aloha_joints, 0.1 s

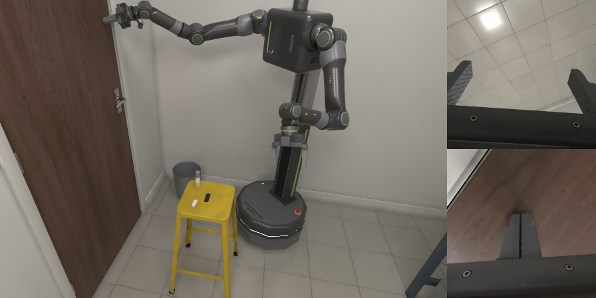R joints 66 39 47 -5 -49 -17, 822 -574 1441, 79 -55 -26, 25 68 -69, 0. L joints 8 28 105 6 -102 22, 466 442 1036, 19 37 -91, -36 89 29, 110. Torso joints 941. Camera 1213 1013 1660, -50 -68 -53, -82 57 4
[0.137, 0.495, 1.841, 0.109, -1.783, 0.384, 1.00, 1.148, 0.678, 0.814, -0.082, -0.847, -0.299, 0.00, 0.941]

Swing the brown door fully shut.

[0.140, 0.493, 1.840, 0.107, -1.784, 0.382, 1.00, 1.158, 0.676, 0.786, -0.084, -0.834, -0.301, 0.14, 0.941]
